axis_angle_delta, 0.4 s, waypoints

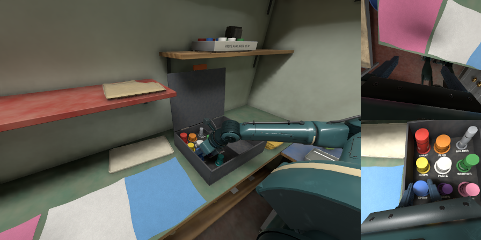R 432 -367 74, 56 10 -82, 17 -99 0, 34. L 330 269 210, 0 0 -100, 0 -100 0, 110. Base. Head -33 30. Camera 105 -49 497, 73 -47 -50, -55 -84 0

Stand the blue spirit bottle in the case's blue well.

right position: 0.0 0.0 -0.2; rotation: 0.07 0.12 -0.99 0.3; gripper: 2.8
left position: 0.1 -0.1 0.0
base: 0.0 0.0 0.0
head: 0.1 0.1
